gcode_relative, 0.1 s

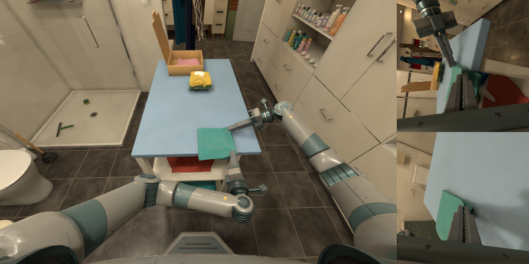R 665 -175 26, 6 84 -54, 13 -54 -83, 3. L 509 -166 21, 96 -8 -26, -27 -36 -90, 3. Base. Head 0 50. Camera 132 -3 637, 64 0 -77, 0 -100 0

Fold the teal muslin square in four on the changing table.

T1 G91 G1 X0.1 Y0.3 Z-1.4 A0.0 B0.0 C0.0 S3.4
T2 G91 G1 X0.0 Y0.0 Z0.0 A0.0 B0.0 C0.0 S3.4
